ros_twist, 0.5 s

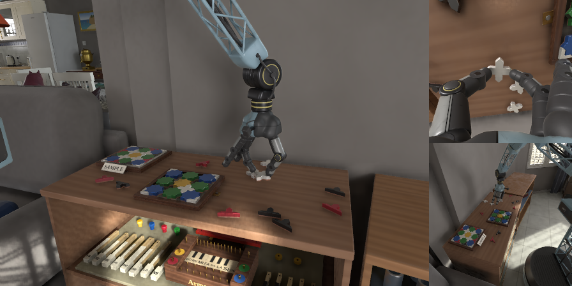R 546 -584 73, 1 0 -100, 58 81 0, 34, tips 0 -29 176, 30 109 170, 0 28 179, -30 105 172. Base. Camera -278 -477 422, 95 4 -31, 3 -100 -4

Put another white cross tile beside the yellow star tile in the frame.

twist: {linear: {x: 0.036, y: 0.256, z: -0.003}, angular: {x: 0.00, y: 0.00, z: 0.33}}
gripper: {position: 0.019}
thumb: {thumb_x: 0.000, thumb_y: 0.000, thumb_z: 0.000}
index: {index_x: 0.000, index_y: 0.000, index_z: 0.000}
middle: {middle_x: 0.000, middle_y: 0.000, middle_z: 0.000}
ring: {ring_x: 0.000, ring_y: 0.000, ring_z: 0.000}
cmd_vel: {linear: {x: 0.000, y: 0.000}, angular: {z: 0.000}}
